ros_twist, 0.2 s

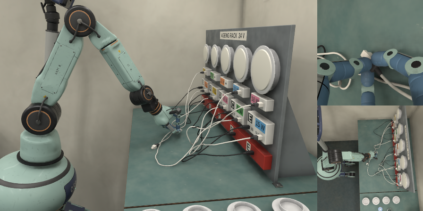R 490 129 830, 60 31 -74, -66 -34 -67, 5, tips 0 -6 141, 13 3 143, -12 3 144. Base. Camera 349 -893 1252, 6 96 -29, 100 -7 -4

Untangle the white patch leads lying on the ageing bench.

twist: {linear: {x: -0.014, y: -0.010, z: 0.075}, angular: {x: 0.00, y: 0.00, z: 0.00}}
gripper: {position: 0.000}
thumb: {thumb_x: 0.000, thumb_y: 0.000, thumb_z: 0.000}
index: {index_x: 0.000, index_y: 0.000, index_z: 0.000}
middle: {middle_x: 0.000, middle_y: 0.000, middle_z: 0.000}
cmd_vel: {linear: {x: 0.000, y: 0.000}, angular: {z: 0.00}}
